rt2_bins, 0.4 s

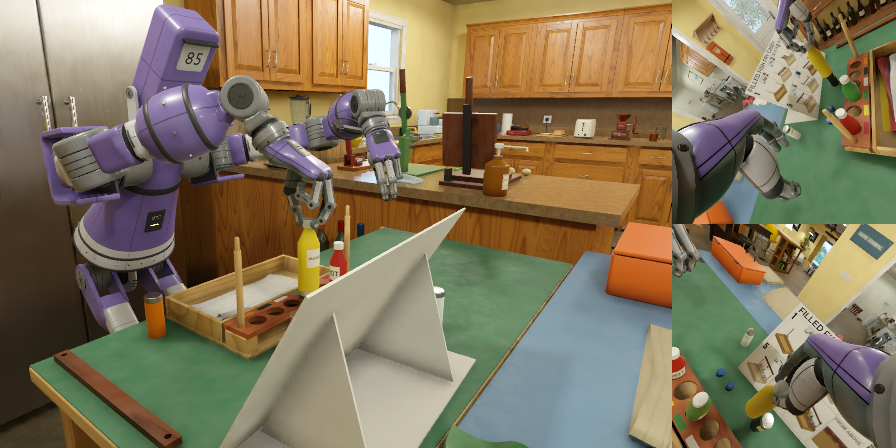R 692 -82 235, 0 0 -100, 93 37 0, 12, tips 15 30 124, 23 58 126, 6 58 125, -10 43 56. L 650 226 235, 15 15 -98, -71 70 0, 54, tips 15 -12 124, 24 -81 126, 7 -82 125, -10 -41 66. Base. Camera 1182 -631 424, -60 76 -26, 78 62 1

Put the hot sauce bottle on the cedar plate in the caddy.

0 126 177 114 128 128 124 253 128 128 128 128 128 128 128 128 128 128 128 128 128 128 128 128 128 128 112 128 128 128 128 128 128 128 128 128 128 128 128 128 128 128
